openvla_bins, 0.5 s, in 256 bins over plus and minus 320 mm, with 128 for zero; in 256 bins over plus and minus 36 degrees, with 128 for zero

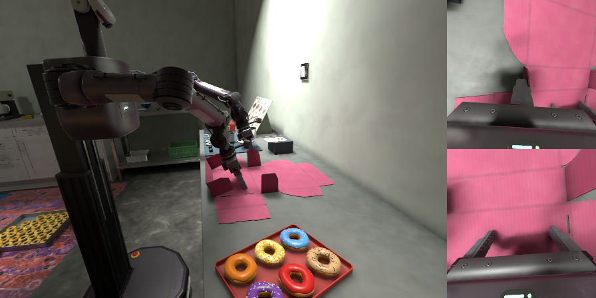R 78 132 906, 44 84 31, 9 31 -95, 110. L 148 19 1075, 34 94 4, 4 2 -100, 0. Base. Camera 431, -6 -95 -31

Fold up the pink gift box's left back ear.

128 128 128 128 128 128 255 131 147 106 133 127 129 0 128 128 128
